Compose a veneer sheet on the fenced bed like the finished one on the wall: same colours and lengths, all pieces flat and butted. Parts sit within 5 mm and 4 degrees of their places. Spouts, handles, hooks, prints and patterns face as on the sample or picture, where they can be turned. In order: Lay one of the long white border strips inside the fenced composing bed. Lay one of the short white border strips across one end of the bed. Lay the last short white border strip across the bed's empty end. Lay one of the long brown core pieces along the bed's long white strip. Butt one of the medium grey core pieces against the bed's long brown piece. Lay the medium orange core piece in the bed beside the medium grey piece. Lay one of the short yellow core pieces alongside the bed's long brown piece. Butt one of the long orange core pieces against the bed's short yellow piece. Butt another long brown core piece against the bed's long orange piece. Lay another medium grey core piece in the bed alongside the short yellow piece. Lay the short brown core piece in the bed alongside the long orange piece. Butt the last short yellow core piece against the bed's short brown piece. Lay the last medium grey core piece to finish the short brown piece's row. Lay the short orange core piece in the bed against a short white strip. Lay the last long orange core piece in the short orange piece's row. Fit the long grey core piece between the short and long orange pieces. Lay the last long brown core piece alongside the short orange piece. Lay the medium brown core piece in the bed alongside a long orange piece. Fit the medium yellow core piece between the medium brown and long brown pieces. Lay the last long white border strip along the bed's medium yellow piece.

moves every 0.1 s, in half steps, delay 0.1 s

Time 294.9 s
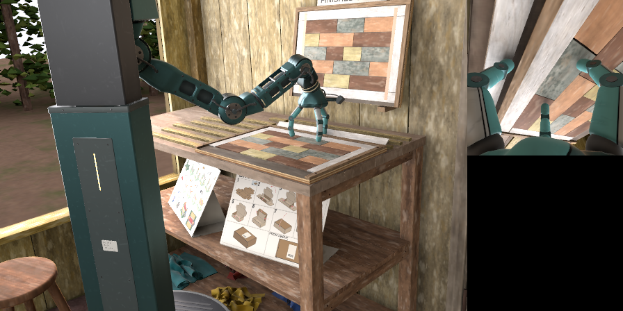C517 R558607644493600494426491433116t500435652i557533652m442533653e492575618

R502492502t500506500i495497500m508496500
R507486507500496498500m509495500
R513482513502490496500t500502500i495497500m504497500
R517484517503478492500i495497500m504498500
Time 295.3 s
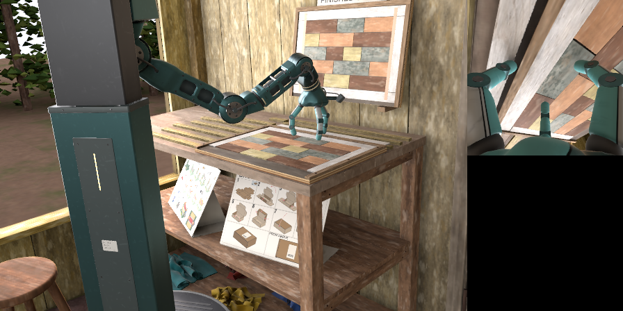C517 R559605644494600494427491432104t500440652i553531652m448530652e492574618

R520490518505470488500t500501500
R522494520507466485500t500503500
R522494520507464485500t500504500
R520494520507464485500t500501500i497498500m503498500
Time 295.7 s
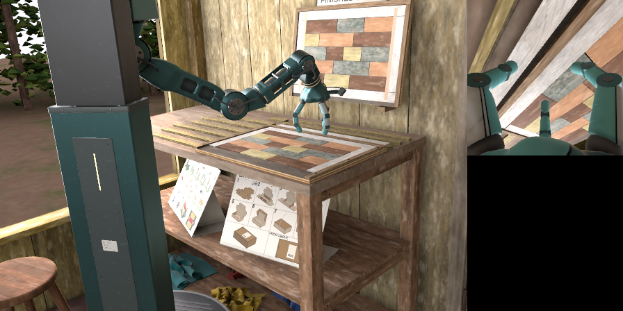C517 R563603648503600497441499419098t500441652i548528652m452528652e494572619

R520496520507464485500t500505500i491495500m509495500
R522496520507466485500t500501500i499499500m501499500
R522494520507466485500t500501500i502501500m497501500
R522494520507464485500i505503500
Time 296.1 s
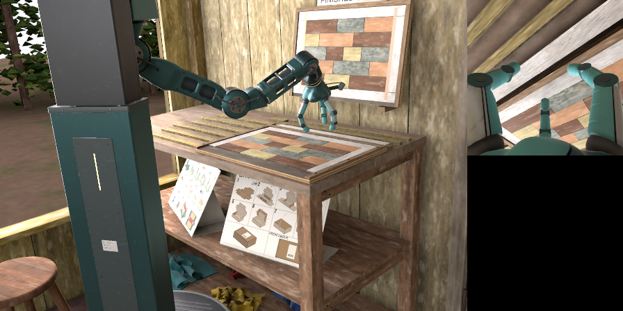C517 R568602653513599504465508407087t500445652i543525652m457525653e495570618

R522496518507464485500
R522496518507464485500
R522494520507464485500
R522494520507464483500
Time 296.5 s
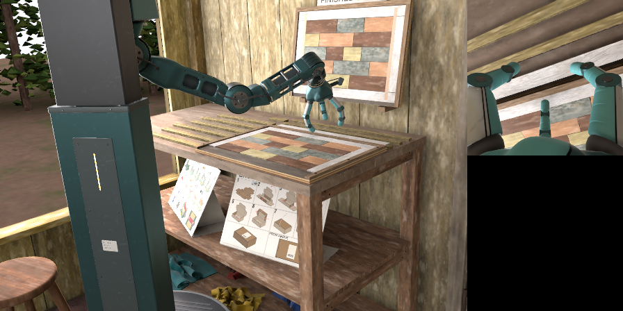C517 R573601657521597513492515401094t500445652i548528652m452527652e498566617

R522496520507466485500
R517498515505472488500
R513496511503480492500
R506498505502490496500
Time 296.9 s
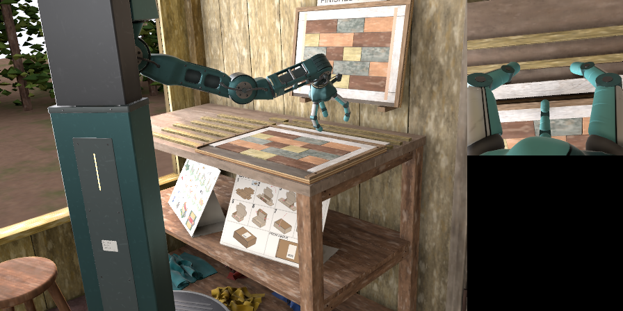C517 R578600662527593523517519403094t500445652i548528652m452528652e501559616

hold
hold
hold
R500510500
R500518500
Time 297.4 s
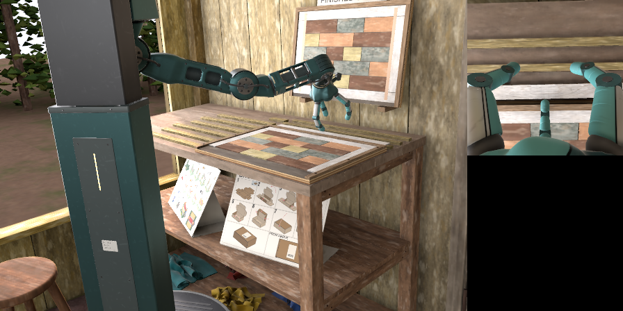C517 R578600663528593525522519404094t500445652i548528652m452528652e502556616

R500516500
R500510500
hold
R498502500
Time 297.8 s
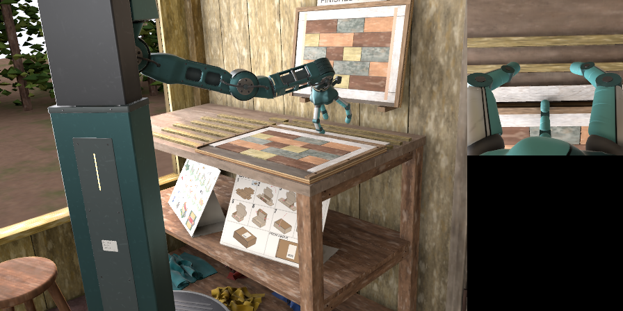C517 R579603663528593525522519404094t500445652i548528652m452528652e502556616

hold
R500502500
hold
hold
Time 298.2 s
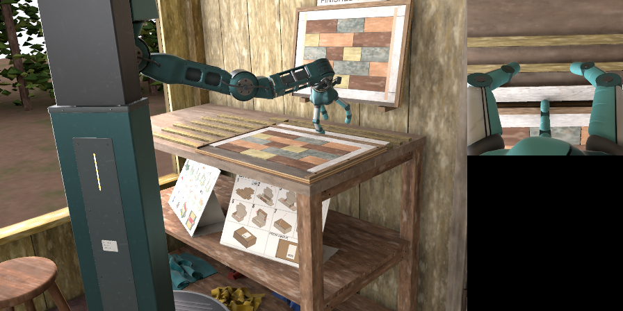C517 R578603663528593525522519404094t500445652i548528652m453527652e502557616

R498502500
R498502498
hold
Rm498501500
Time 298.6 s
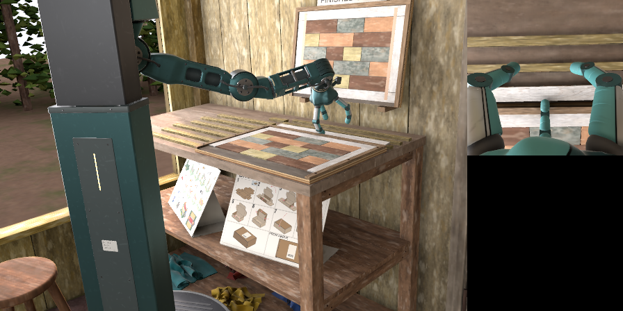C517 R578603663528593525522519404093t500445652i548528652m453527652e502557616

hold
Rm497502500
hold
R502500502m496502500
R504500504
R504500506m496502500
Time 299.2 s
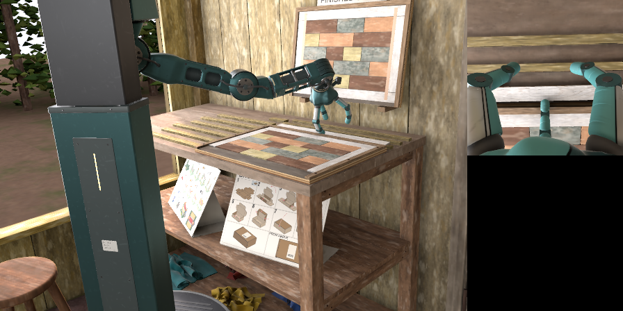C517 R578603663527593525522519404094t500445652i548528652m453527652e502557616

R504500506
R504500506
hold
hold
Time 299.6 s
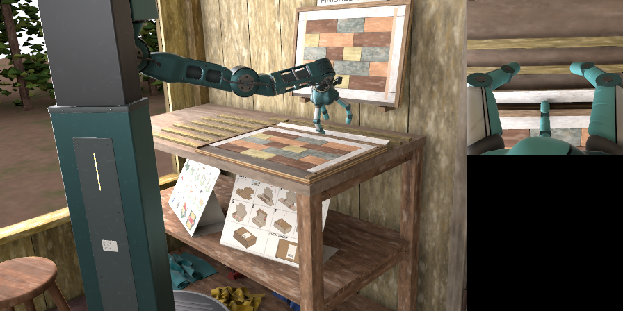C517 R579603664527593525522519404096t500445652i548528652m450529652e503554617

Rm501499500
hold
Rm502499500
Rm502499500
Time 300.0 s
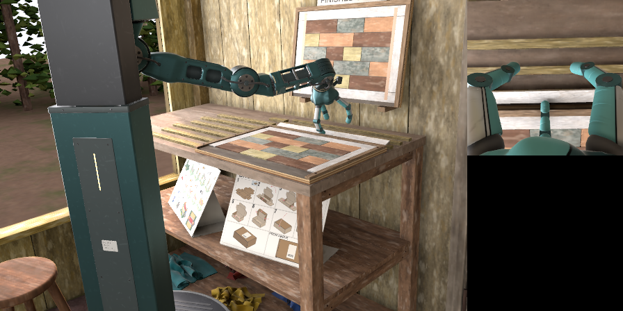C517 R579603664528593525522519404096t500445652i548528652m450529652e503554617

R502500502m502499500
R504500504m502499500
R506498504
R504498504m502499500
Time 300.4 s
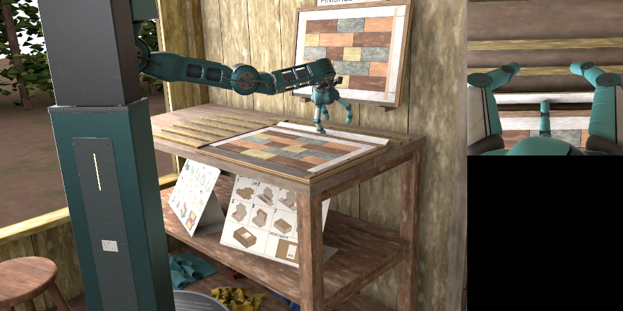C517 R580603664527593525522519404095t500445652i548528652m451528652e503552617

Rm503498500
Rm502499501
hold
hold
Rm499500500
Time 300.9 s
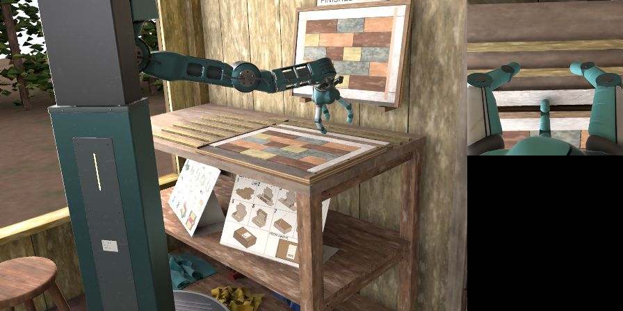C517 R580603664528593525522519404093t500445652i548528652m454527653e504550617

R496496500
R488488503
R471482512498502500500
R448478524496506504500
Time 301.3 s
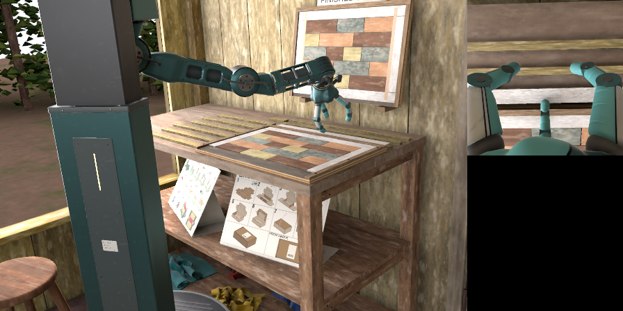C517 R579601665528593525522519404094t500445652i548528652m453527653e503554617

R431484536493516509500
R425494540489526515500m499500500
R423502542487530517500
R423504542485532517500
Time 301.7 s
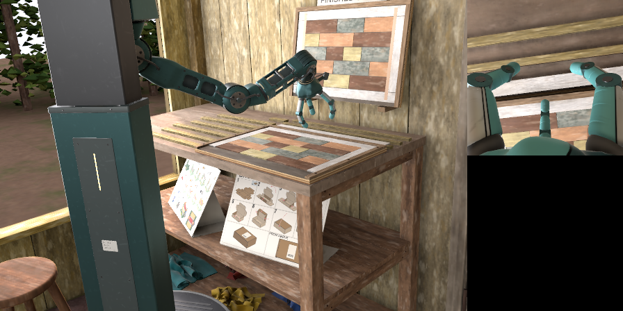C517 R564599672523596515507514401094t500445652i548528652m453527653e495568623

R423504542485532517500
R423504542488532519500
R423506540488532519500
R423506540486532519500
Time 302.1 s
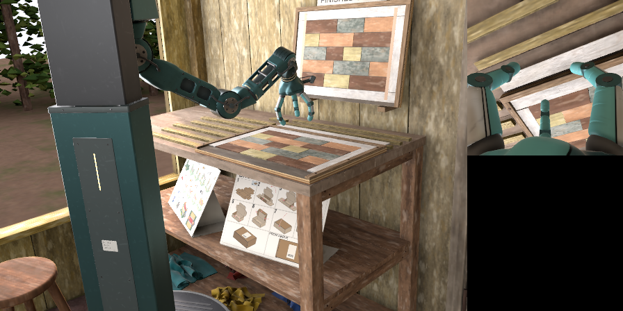C517 R547600680513599501483504402094t500445652i548528652m452527653e487573632

R423504540486532519500
R423504542485532517500
R433504538487528515500
R448504528491520513500
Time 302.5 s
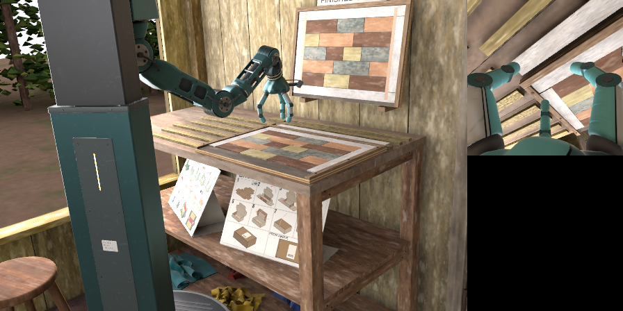C517 R531601688499599489461490409094t500445652i548528652m452527653e480574641

R467502517495514508500
R485502507496506504500
R496500502
hold
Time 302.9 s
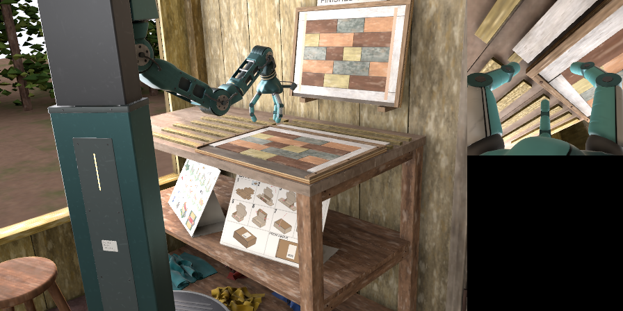C517 R524601691492599486454484413094t500445652i548528652m452527653e477573645

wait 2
R500510500
R500522500
R502526498
R504520496
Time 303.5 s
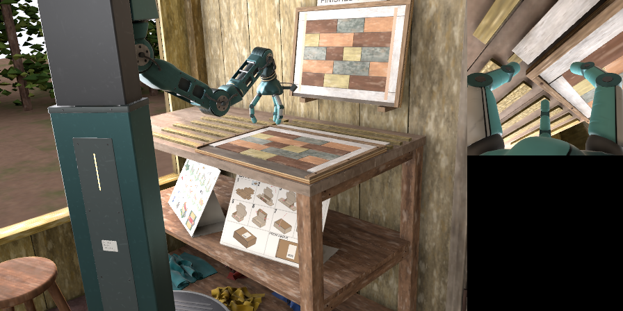C517 R525604691493599486454484413094t500445652i548528652m452527653e477574645

R508510495
R510504495
R512500499
R514500501
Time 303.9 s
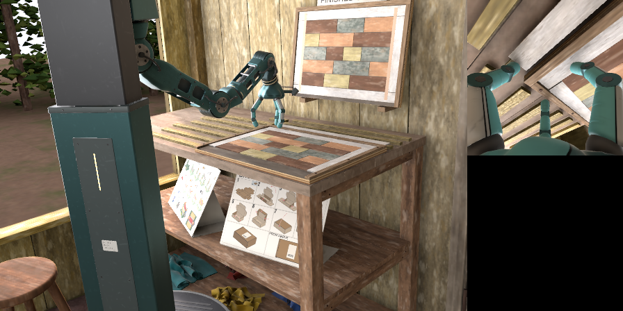C517 R526606690492599486454484413094t500445652i548528652m452527653e477575644

R516500503
R514500501
hold
hold
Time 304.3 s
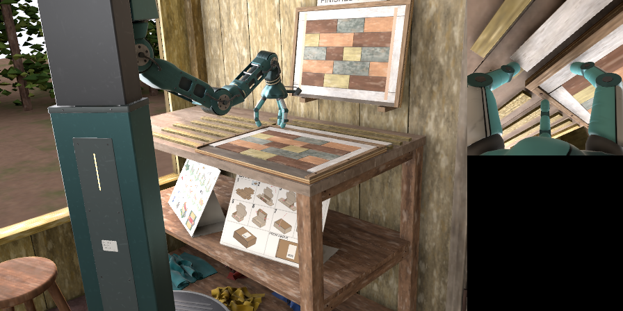C517 R529606691492599486454484413094t500445652i548528652m452527653e479573644

R500500502
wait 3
R504498500
R508500499
R508500499
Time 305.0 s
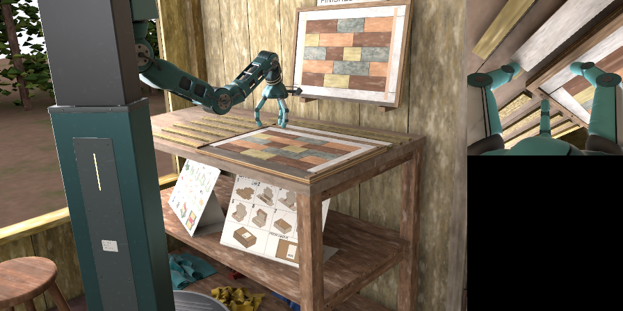C517 R530606691493599486454484413094t500445652i548528652m452527653e480572644

R506500502
R504500502
hold
hold
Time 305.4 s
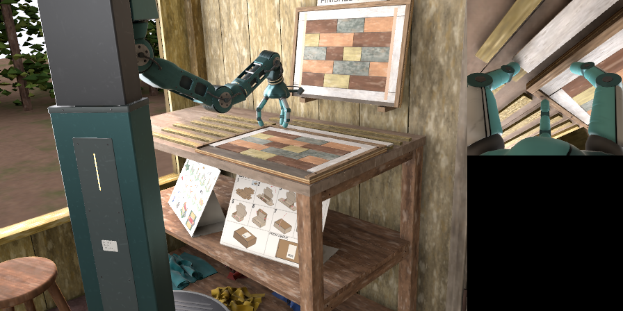C517 R531606691492599486454484413094t500445652i548528652m452527653e480571644

hold
R502490498t500503500i497498500m502499500
R507480493t500508500i492496500m507496500
R528472476502504500500t500512500i489494500m510494500
